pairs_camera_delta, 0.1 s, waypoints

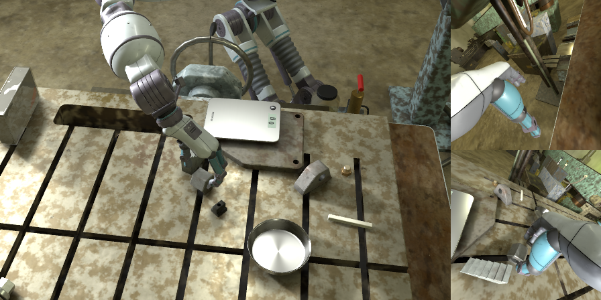R -60 50 1318, 0 68 73, 83 41 -37, 68, tips 22 14 153, 30 102 155, 6 102 154. L 708 -250 1327, 0 68 73, -62 -58 53, 119, tips 22 14 152, 30 -130 154, 6 -130 154. Camera 1076, 0 -68 -73

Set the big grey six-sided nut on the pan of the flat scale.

R: position x=-1 y=+26 z=+26 rotation rx=-0.1 ry=-0.5 rz=-0.6 grip=-9 thumb thumb_x=+0 thumb_y=+5 thumb_z=+0 index index_x=+0 index_y=-4 index_z=+0 middle middle_x=+0 middle_y=-4 middle_z=+0 | L: position x=+0 y=+0 z=+0
